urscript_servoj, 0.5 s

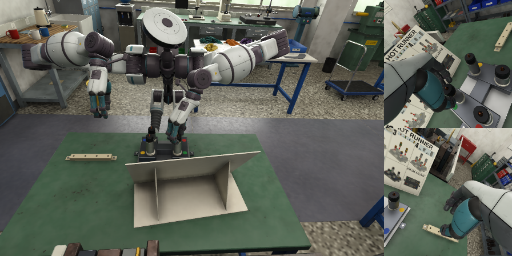R joints 151 64 -85 126 80 -91 66, 650 -242 243, 0 0 -100, 100 -9 0, 40, tips 21 28 154, 34 87 155, 9 88 154. L joints 169 43 -122 120 89 -47 47, 694 59 149, -1 -1 -100, -85 53 1, 40, tips 21 -28 153, 34 -88 154, 9 -88 155. Torso joints 250. Base. Camera 1422 32 717, -81 9 -58, 7 100 6
servoj([2.6391, 1.1120, -1.4771, 2.1933, 1.3916, -1.5832, 1.1510]) # right
rq_move(170) # right
set_thumb([0.021, 0.028, 0.154]) # right
set_index([0.034, 0.087, 0.155]) # right
set_middle([0.009, 0.088, 0.154]) # right
servoj([2.9461, 0.7512, -2.1237, 2.0861, 1.5560, -0.8129, 0.8129]) # left
rq_move(169) # left
set_thumb([0.021, -0.028, 0.153]) # left
set_index([0.034, -0.088, 0.154]) # left
set_middle([0.009, -0.088, 0.155]) # left
set_torso([0.250])
set_base([0.000, 0.000, 0.0000])

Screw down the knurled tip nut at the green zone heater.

rq_move(171) # right
servoj([2.7056, 0.6295, -1.7979, 2.1007, 1.3012, -1.5691, 1.7948]) # left
set_middle([0.009, -0.089, 0.155]) # left
set_base([0.000, 0.000, 0.0003])
